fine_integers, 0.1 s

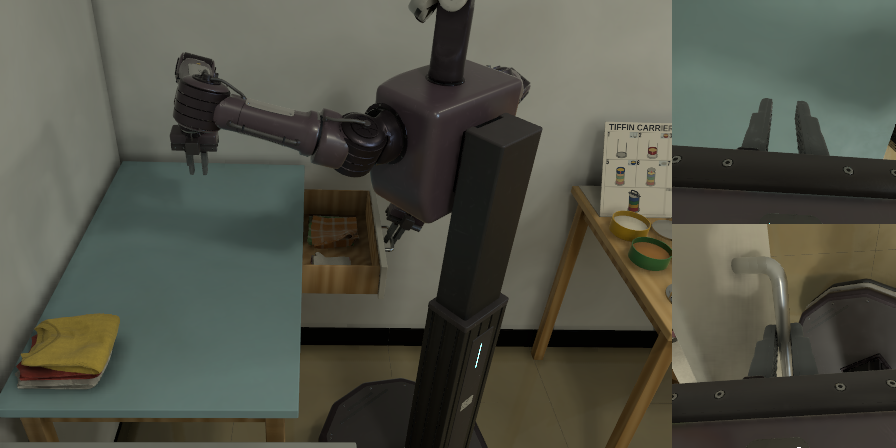R 305 -182 771, 25 31 -92, -58 -71 -40, 12. L 555 306 1072, 11 -8 -99, -64 -77 -1, 22. Base. Camera -686 975 1868, 60 -56 -57, -66 -75 4
30458,-18192,77069,-25907,9261,-1928,1179,55530,30631,107235,29091,-10514,2123,2189,0,0,0

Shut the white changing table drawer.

32597,-15614,77080,-25485,9229,-2161,589,55618,30670,107196,29077,-10510,2122,2189,10,10,4
